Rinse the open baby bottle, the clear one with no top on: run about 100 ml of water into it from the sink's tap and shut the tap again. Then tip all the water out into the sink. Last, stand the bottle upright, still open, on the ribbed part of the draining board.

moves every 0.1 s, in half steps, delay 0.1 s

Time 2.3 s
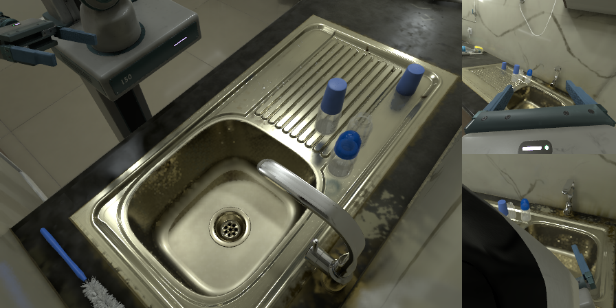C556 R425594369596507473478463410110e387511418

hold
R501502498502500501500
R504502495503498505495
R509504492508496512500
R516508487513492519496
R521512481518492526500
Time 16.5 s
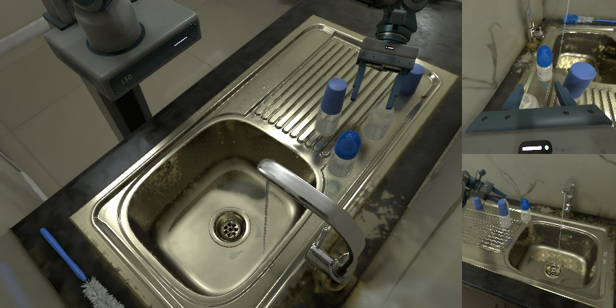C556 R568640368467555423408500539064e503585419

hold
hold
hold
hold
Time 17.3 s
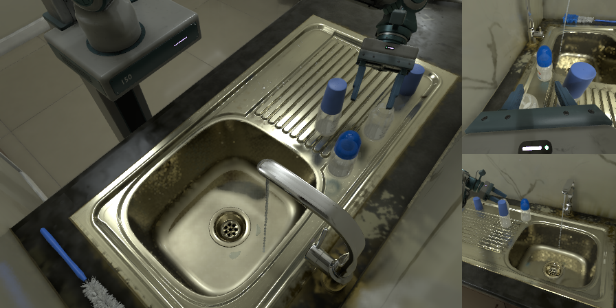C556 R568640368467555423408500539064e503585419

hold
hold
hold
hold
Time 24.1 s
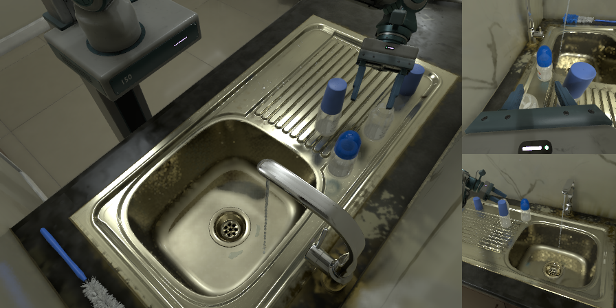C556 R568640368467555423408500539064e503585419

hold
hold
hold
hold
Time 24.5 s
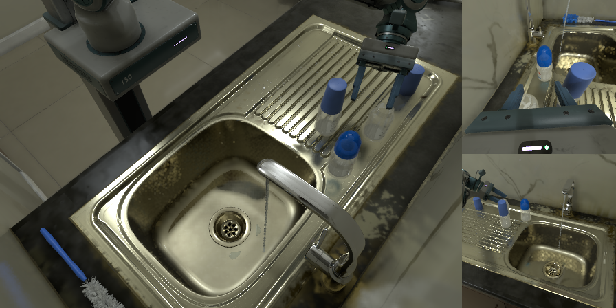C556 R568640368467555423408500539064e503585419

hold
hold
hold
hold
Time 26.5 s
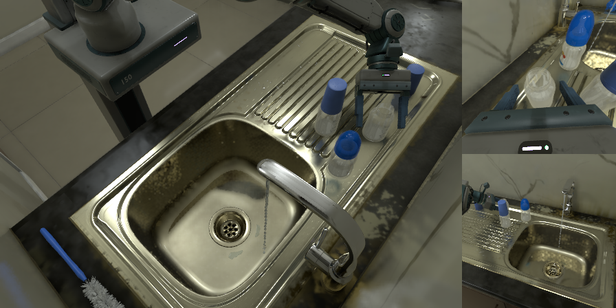C556 R578659366492556418400499509084e503589417

hold
R499498502500500500463
hold
R498500499
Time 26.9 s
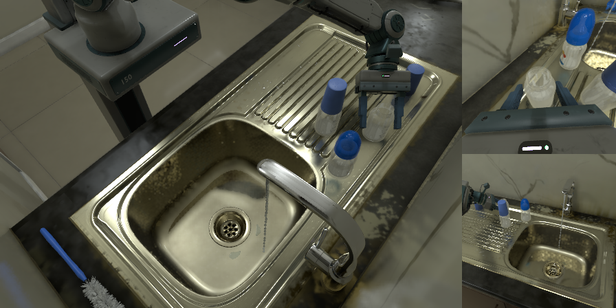C556 R578659366492556417400500509054e503590418

hold
hold
R500500500500500500493
R500500500500500500504
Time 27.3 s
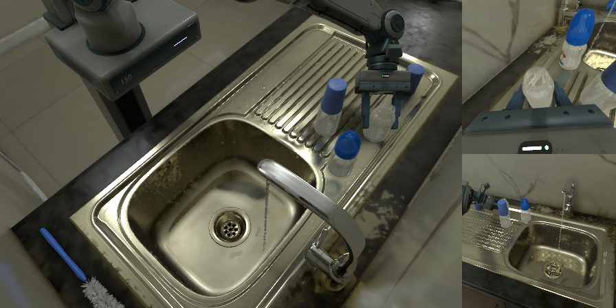C556 R578659366492556417400500509053e503590417

hold
hold
hold
hold
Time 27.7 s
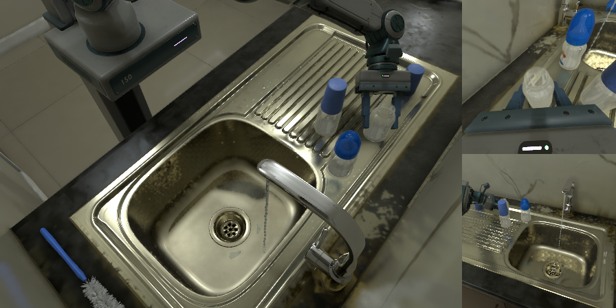C556 R578659366492556417400500509053e503590417

hold
hold
R500488500
R500472503
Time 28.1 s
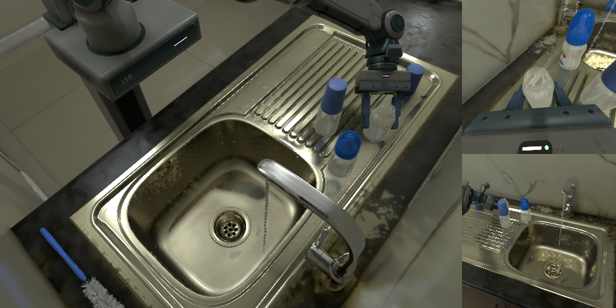C556 R578659366492556417400500509053e503590417

R499446504
R495422503
R486406498500496500500
R477400493500492500500
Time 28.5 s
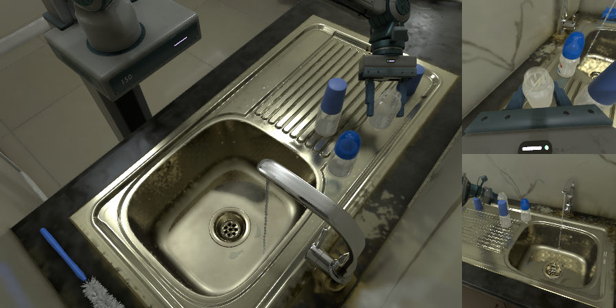C556 R578646367493556417400500508053e502582417

R466402484500490500500
R456408478500490500500
R447414473500488500500
R438420471502486501500
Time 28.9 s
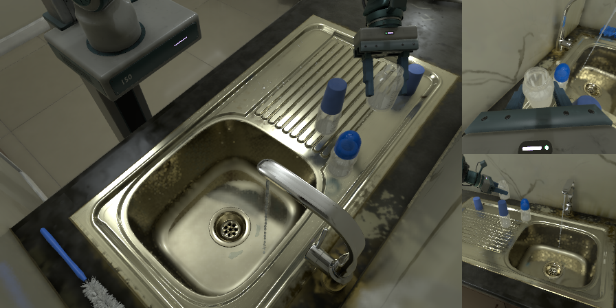C556 R572629364499555417400500501053e492559413

R428434467502486501500
R419450465500488500500
R409474464500490500500
R405498466502490501500
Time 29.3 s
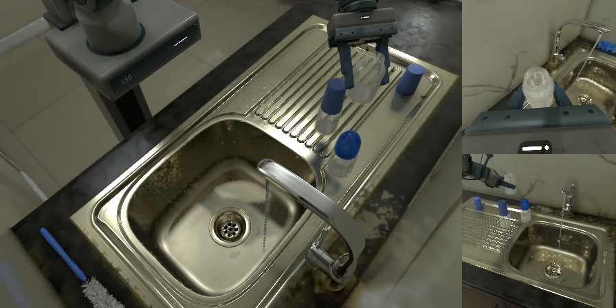C556 R554614357508555417400500490053e476539409

R407522467
R410542470500496500500
R415556470500496500500
R421564469502496501500
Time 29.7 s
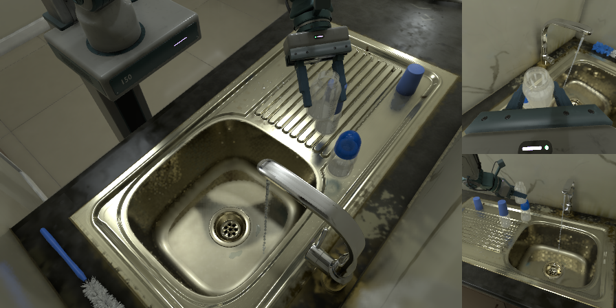C556 R535620350512555418401500485053e464529407

R428570467502494501500
R435576465500494500500
R439580464500492500500
R446582464500492500500
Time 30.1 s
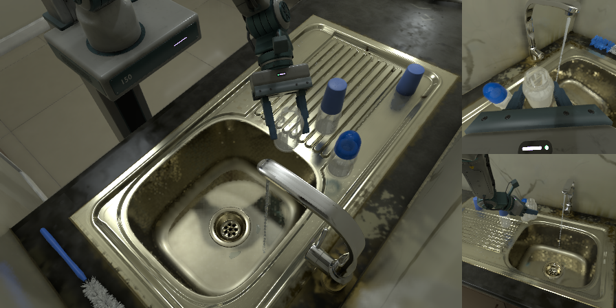C556 R520635343516555418402500481053e461530402

R452586461502492501500
R457588461502490501500
R460590460500490500500
R463590460500490500500e497568426
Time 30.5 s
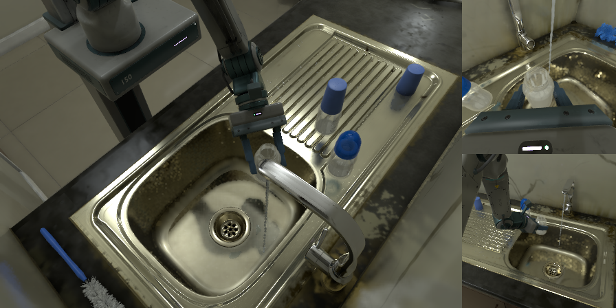C556 R510653334521556420403499474053e463538391

R467592459500490500500e476580408
R471592457500488500500e452590396
R485584447500486500500e434594396
R501572435501482498500e428592409
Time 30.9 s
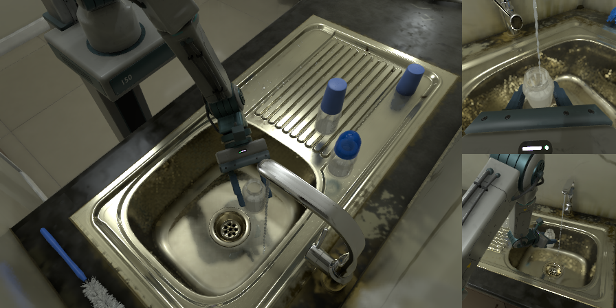C556 R504672325527556422406499467053e459555373

R520552428501482498500e447570439
R532532430500482500500
R530516449500486500500
R519508469500490500500
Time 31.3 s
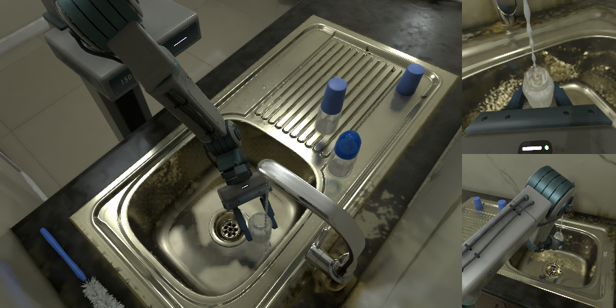C556 R508682311536556426410500456053e448570359

R509502484
hold
hold
hold
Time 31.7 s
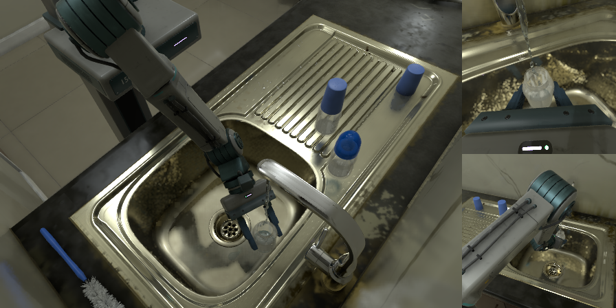C556 R510683308538556427412500453053e447572358

hold
hold
hold
hold
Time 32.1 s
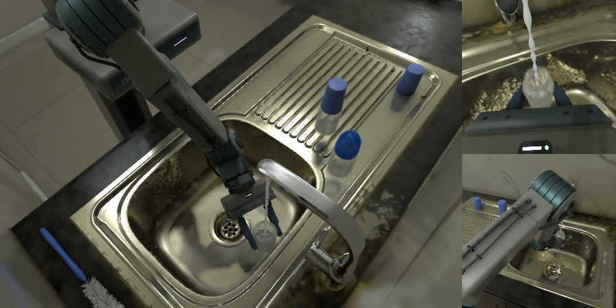C556 R510683308538556427412500453053e448572358

hold
hold
hold
hold
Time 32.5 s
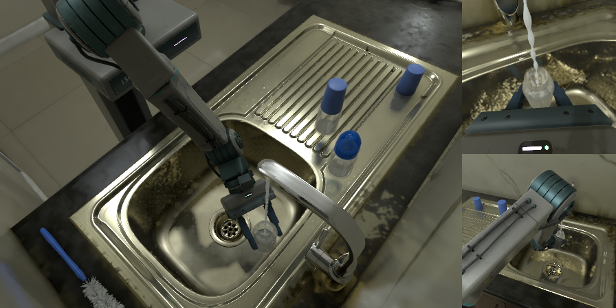C556 R510683308538556427412500453053e448572358

hold
hold
hold
hold
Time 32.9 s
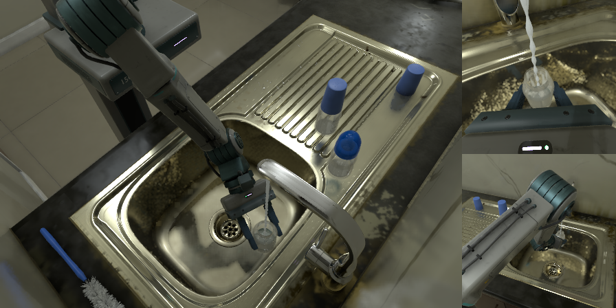C556 R510683308538556427412500453053e448572358

hold
hold
hold
hold
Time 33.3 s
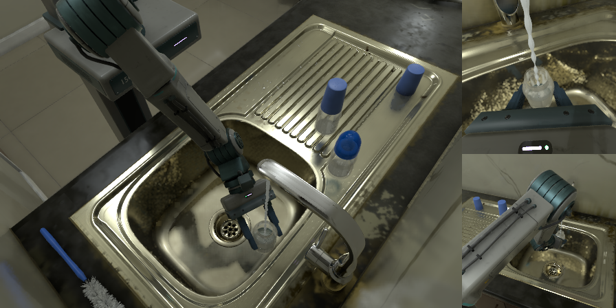C556 R510683308538556427412500453053e448572358

hold
hold
hold
hold
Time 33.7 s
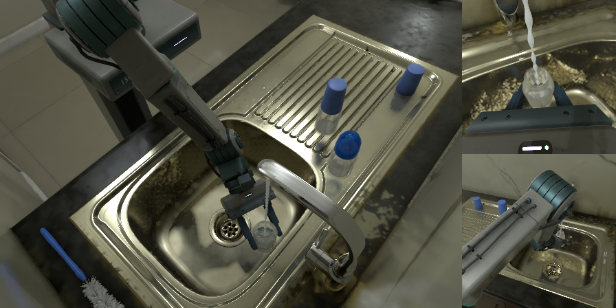C556 R510683308538556427412500453054e448572358

hold
hold
hold
hold
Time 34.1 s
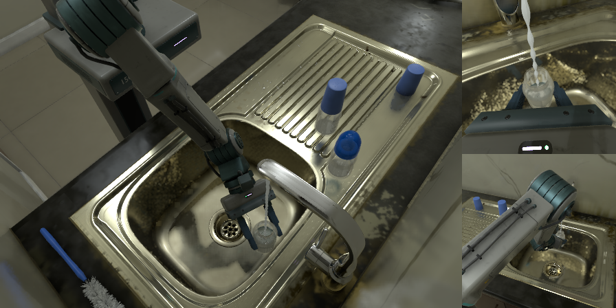C556 R510683308538556427412500453054e448572358

hold
hold
hold
hold
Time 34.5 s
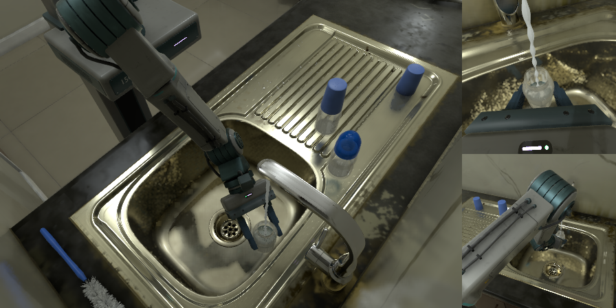C556 R510683308538556427412500453054e448572358

hold
hold
hold
hold
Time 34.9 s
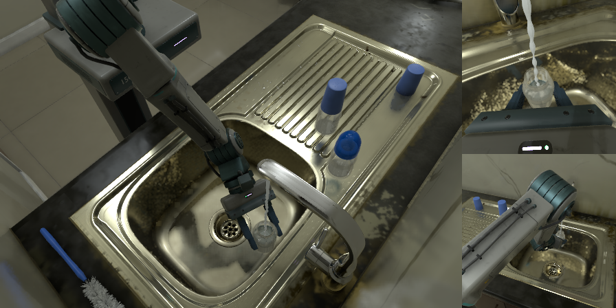C556 R510683308538556427412500453054e448572358

hold
R495500512
R486502525
R471506546498502499500
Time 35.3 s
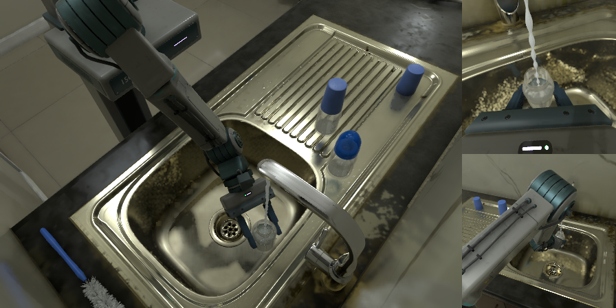C556 R510683310538557427412500453054e448572358

R454510553498506499500
R437520515500518500500
R428532462500530500500e467536477
R427544429500536500500e464552472
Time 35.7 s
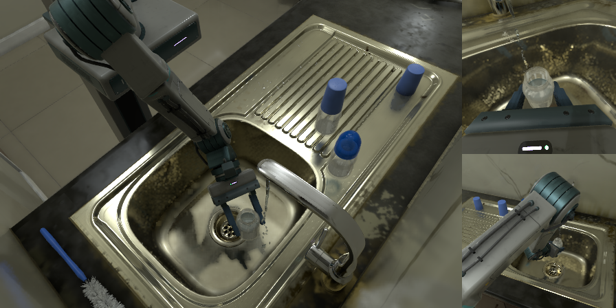C556 R499686315532556423408500461054e445573357

R435550428500532500500
R455558448500524500500
R472566471500514500500
R489556488
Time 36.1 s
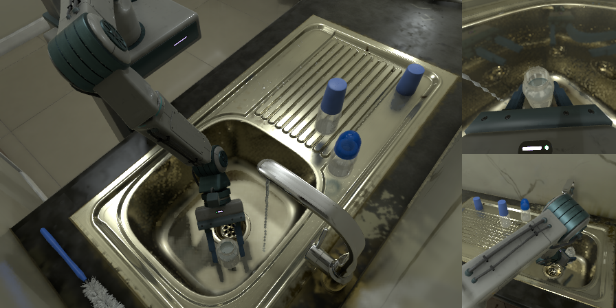C556 R487698302515556419402500482054e440584352

R497538497500502500500
R500524500
R500518500
hold
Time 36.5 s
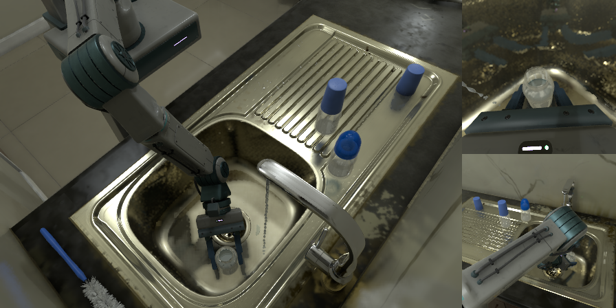C556 R486706301514556418401500483054e441593351

R500508503
hold
hold
hold
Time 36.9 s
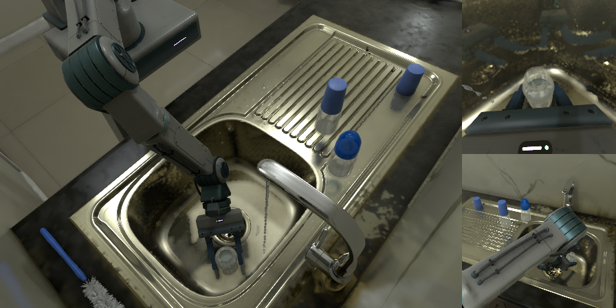C556 R486706301514555418401500483054e441594351

hold
R500500500500500500500
hold
hold
